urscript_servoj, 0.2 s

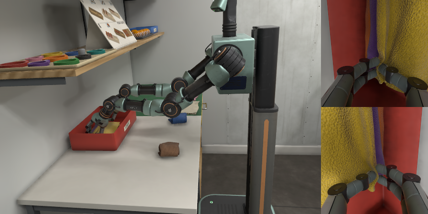R joints 47 -12 47 -9 -53 7, 787 -96 63, 66 9 -75, 75 0 66, 0, tips 0 -6 142, 12 10 146, -12 11 146. L joints 46 -12 48 -9 -53 6, 787 104 64, 66 -8 -75, -75 0 -66, 0, tips 0 15 144, 12 1 145, -12 -1 145. Torso joints 672. Base. Camera 166 1308 630, 17 -93 -32, -98 -16 -7
servoj([0.8118, -0.2176, 0.8214, -0.1589, -0.9177, 0.1146]) # right
rq_move(255) # right
set_thumb([0.000, -0.006, 0.142]) # right
set_index([0.012, 0.010, 0.146]) # right
set_middle([-0.012, 0.011, 0.146]) # right
servoj([0.8029, -0.2080, 0.8428, -0.1568, -0.9289, 0.1096]) # left
rq_move(255) # left
set_thumb([0.000, 0.015, 0.144]) # left
set_index([0.012, 0.001, 0.145]) # left
set_middle([-0.012, -0.001, 0.145]) # left
set_torso([0.672])
set_base([0.000, 0.000, 0.0000])

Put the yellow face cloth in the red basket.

servoj([0.8348, -0.2098, 0.7309, -0.1645, -0.7881, 0.1275]) # right
set_thumb([0.000, 0.012, 0.132]) # right
set_index([0.012, -0.008, 0.137]) # right
set_middle([-0.012, -0.008, 0.137]) # right
servoj([0.8161, -0.2018, 0.7679, -0.1622, -0.8022, 0.1208]) # left
set_thumb([0.000, -0.006, 0.133]) # left
set_index([0.012, 0.019, 0.135]) # left
set_middle([-0.012, 0.016, 0.136]) # left
set_base([0.000, 0.000, 0.0002])
